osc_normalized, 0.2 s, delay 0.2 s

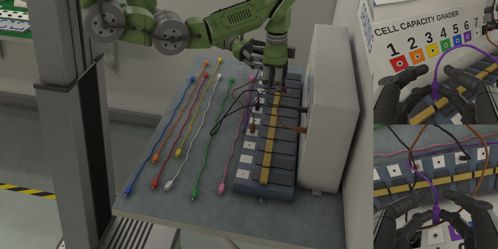R 530 42 186, 9 6 -99, 16 98 7, 22, tips 19 -19 146, 18 19 147, -18 11 145, -18 -10 144. L 497 307 149, 88 -46 -9, -46 -84 -28, 23, tips 18 20 147, 18 -19 147, -18 -12 146, -18 10 145. Base. Camera 536 -1161 816, -19 81 -55, 97 24 2

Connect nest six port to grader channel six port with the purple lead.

[0.053, 0.062, -0.034, -0.042, 0.071, 0.084, 0.65, 0.000, 0.000, 0.000, 0.000, 0.000, 0.000, 0.000, 0.000, 0.000, 0.000, 0.000, 0.000, -0.042, -0.043, -0.081, -0.134, 0.003, 0.071, 0.64, 0.000, 0.000, 0.000, 0.000, 0.000, 0.000, 0.000, 0.000, 0.000, 0.000, 0.000, 0.000, 0.000, 0.000, 0.000]
